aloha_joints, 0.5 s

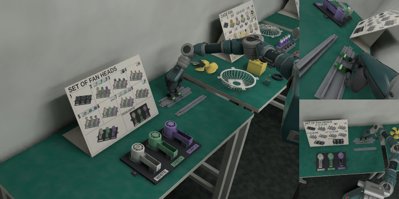R joints 81 51 -103 54 137 -61 -84, 616 -325 17, 0 0 -100, 35 94 0, 2, tips 18 33 106, 19 58 108, 7 43 70, -10 40 62, -21 40 56. Torso joints 656. Base. Camera 242 1186 1035, 26 -78 -57, -93 -36 7
[1.422, 0.892, -1.800, 0.946, 2.382, -1.058, -1.462, 0.03, 0.018, 0.033, 0.106, 0.019, 0.058, 0.108, 0.007, 0.043, 0.070, -0.010, 0.040, 0.062, -0.021, 0.040, 0.056, 0.656, 0.000, 0.000, 0.000]

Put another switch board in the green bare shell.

[1.553, 0.944, -1.874, 1.178, 2.303, -0.978, -1.276, 0.00, 0.018, 0.036, 0.105, 0.019, 0.054, 0.106, 0.007, 0.043, 0.066, -0.010, 0.041, 0.059, -0.021, 0.040, 0.054, 0.657, 0.000, 0.000, 0.000]
